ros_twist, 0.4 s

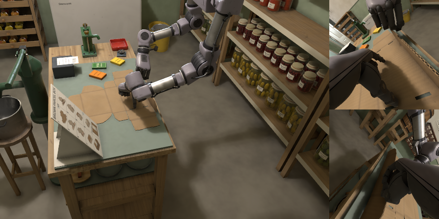R 284 -92 861, 26 0 -96, 1 100 0, 0, tips 15 41 105, 21 50 106, 5 44 66, -12 42 58, -28 39 53. L 375 24 825, 0 -2 -100, -14 99 -2, 73, tips 15 15 122, 26 -103 125, 5 -43 75, -11 -40 66, -27 -38 60. Base. Camera 589 1114 1726, -26 -71 -66, -95 30 6

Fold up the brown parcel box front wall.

right_twist: {linear: {x: -0.054, y: -0.004, z: 0.073}, angular: {x: -0.14, y: 0.23, z: -0.02}}
right_gripper: {position: 0.000}
right_thumb: {thumb_x: -0.009, thumb_y: -0.044, thumb_z: 0.032}
right_index: {index_x: 0.002, index_y: 0.039, index_z: 0.035}
right_middle: {middle_x: 0.000, middle_y: 0.002, middle_z: -0.011}
right_ring: {ring_x: 0.000, ring_y: 0.005, ring_z: -0.010}
right_little: {little_x: 0.001, little_y: 0.005, little_z: -0.010}
left_twist: {linear: {x: 0.000, y: 0.000, z: 0.000}, angular: {x: 0.00, y: 0.00, z: 0.00}}
left_gripper: {position: 0.058}
left_thumb: {thumb_x: 0.000, thumb_y: -0.001, thumb_z: 0.002}
left_index: {index_x: 0.000, index_y: 0.000, index_z: 0.000}
left_middle: {middle_x: 0.000, middle_y: 0.000, middle_z: 0.000}
left_ring: {ring_x: 0.000, ring_y: 0.000, ring_z: 0.000}
left_little: {little_x: 0.000, little_y: 0.000, little_z: 0.000}
cmd_vel: {linear: {x: 0.000, y: 0.000}, angular: {z: 0.000}}
